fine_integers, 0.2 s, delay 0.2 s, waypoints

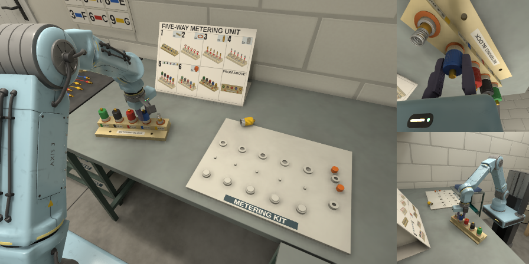R 583 159 76, 1 0 -100, -99 16 -1, 28. Base. Camera 118 -313 599, 63 33 -70, 42 -91 -5
58345,15945,7556,-20314,23902,-52,2825,0,0,0

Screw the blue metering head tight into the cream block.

58690,16596,7367,-14018,27981,-117,2029,-3,42,0
